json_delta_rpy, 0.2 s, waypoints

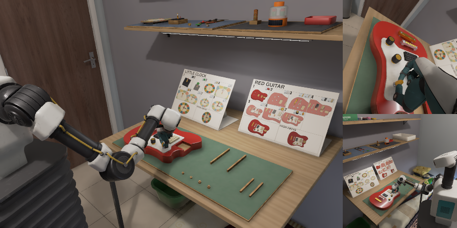R 533 -310 844, 4 2 -100, 70 71 4, 1, tips 18 35 106, 20 57 108, 6 45 63, -10 43 56, -22 42 51. Base. Camera -417 -850 1504, 81 42 -41, 42 -90 -8

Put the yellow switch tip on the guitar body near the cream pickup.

{"arm": {"position": {"x": -0.4, "y": -0.6, "z": 0.6}, "rotation": {"roll": 0.0, "pitch": -0.1, "yaw": -0.1}, "grip": 0.07, "thumb": {"thumb_x": 0.0, "thumb_y": -4.0, "thumb_z": 1.0}, "index": {"index_x": 0.0, "index_y": 4.0, "index_z": 0.0}, "middle": {"middle_x": 0.0, "middle_y": 0.0, "middle_z": -0.1}, "ring": {"ring_x": -0.1, "ring_y": 0.2, "ring_z": -0.3}, "little": {"little_x": -0.2, "little_y": -0.1, "little_z": 0.4}}, "base": {"forward": 0.1, "left": 0.0, "turn_left": 0.0}}
